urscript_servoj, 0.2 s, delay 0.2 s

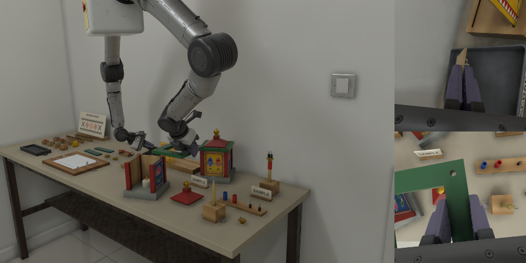R joints 38 48 -123 112 -32 -51 -84, 223 -189 233, 48 34 -81, 59 -81 1, 27. L joints -4 37 -78 42 -98 -57 -70, 196 445 81, 88 -1 -48, -45 -40 -80, 2. Torso joints 749. Base. Camera -146 -1347 610, 31 92 -24, 94 -33 -3
servoj([0.6593, 0.8318, -2.1468, 1.9525, -0.5535, -0.8872, -1.4615]) # right
rq_move(181) # right
servoj([-0.0639, 0.6531, -1.3655, 0.7299, -1.7051, -0.9939, -1.2300]) # left
rq_move(250) # left
set_torso([0.749])
set_base([0.000, 0.000, 0.0000])

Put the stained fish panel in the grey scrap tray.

servoj([0.6594, 0.8324, -2.1467, 1.9529, -0.5541, -0.8853, -1.4603]) # right
rq_move(252) # right
servoj([-0.0587, 0.6357, -1.3701, 0.6951, -1.7113, -0.9961, -1.2121]) # left
rq_move(141) # left
